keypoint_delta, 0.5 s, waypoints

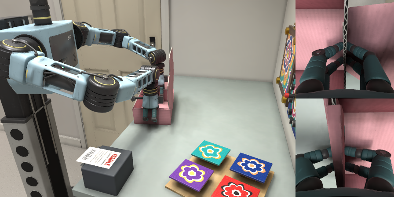R -7 508 897, 0 100 0, 15 0 99, 3, tips 19 -15 106, 19 5 105, -19 5 104, -19 -15 110. L 36 497 1128, 2 100 0, 15 0 99, 0, tips 18 6 130, 19 -7 131, -19 -6 129, -19 7 130. Base. Camera 517, -2 40 91, 100 5 0

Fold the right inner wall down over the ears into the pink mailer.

R500516495501500506499500498t500503499i500496498m500497499r500498501 L499508501497499500498499500t501488495i500519490m500516492r500483491 B500500500
